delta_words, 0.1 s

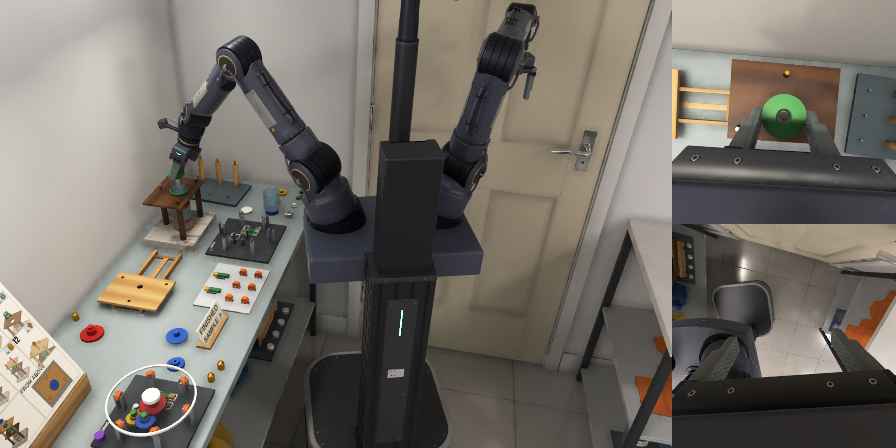R 505 656 1658, 0 100 0, 99 0 11, 110. L -485 929 1665, -40 91 9, 22 0 98, 50. Base. Camera 1165, 1 56 83, 100 -2 0

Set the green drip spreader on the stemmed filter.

R right 0 tipaway 0 L down 13 close 10 B500500500
